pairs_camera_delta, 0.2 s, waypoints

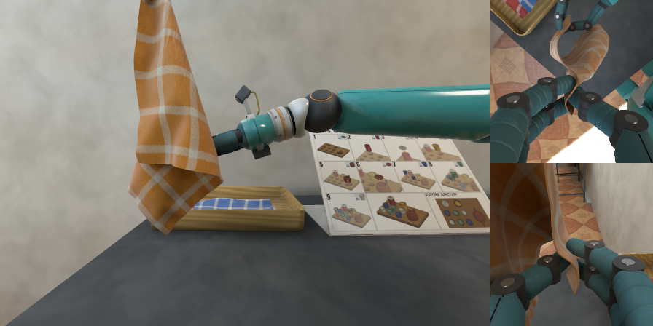R -92 -19 296, -95 30 3, 0 -10 99, 0, tips 0 -8 147, 12 3 148, -12 3 148. L -125 -238 217, 0 99 10, 67 8 -73, 0, tips 0 4 146, 12 -4 148, -12 -5 146. Base. Head 0 6. Camera 1003, 0 -99 -10

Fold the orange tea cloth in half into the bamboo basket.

R: position x=+0 y=+0 z=+0 thumb thumb_x=+0 thumb_y=+14 thumb_z=-7 index index_x=+0 index_y=-12 index_z=-5 middle middle_x=+0 middle_y=-11 middle_z=-5 | L: position x=+0 y=+0 z=+0 thumb thumb_x=+0 thumb_y=-13 thumb_z=-6 index index_x=+0 index_y=+11 index_z=-5 middle middle_x=+0 middle_y=+9 middle_z=-4 | base forward=+0 left=+0 turn_left=+0.0
